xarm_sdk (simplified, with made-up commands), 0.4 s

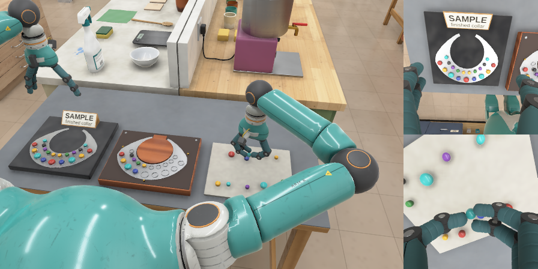R 473 -316 67, 0 0 -100, 39 92 0, 6, tips 0 -13 129, 12 11 131, -12 8 130. L 500 304 230, 0 0 -100, 0 -100 0, 126, tips 0 75 145, 12 -74 147, -12 -74 147. Base. Camera -206 -265 757, 73 11 -67, 15 -99 0
right.set_servo_cartesian([472.7, -315.7, 66.8, -179.9, 0.0, 157.1])
right.set_gripper_position(37)
right.move_thumb(0.0, -13.1, 129.3)
right.move_index(11.5, 11.3, 130.9)
right.move_middle(-11.5, 7.8, 130.2)
left.set_servo_cartesian([499.6, 304.1, 230.2, -180.0, 0.1, 0.0])
left.set_gripper_position(850)
left.move_thumb(0.0, 75.1, 145.4)
left.move_index(11.5, -74.0, 146.6)
left.move_middle(-11.5, -74.0, 146.6)
base.move(0.0, 0.0, 0.0)

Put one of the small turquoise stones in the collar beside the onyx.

right.set_servo_cartesian([471.8, -196.8, 67.1, -180.1, -0.2, 157.1])
right.set_gripper_position(26)
right.move_thumb(0.0, -11.8, 128.8)
right.move_index(11.5, 9.4, 130.1)
right.move_middle(-11.5, 8.0, 129.5)
left.set_servo_cartesian([499.7, 304.0, 231.3, -180.0, 0.0, 0.0])
base.move(-0.1, -0.1, 0.0)
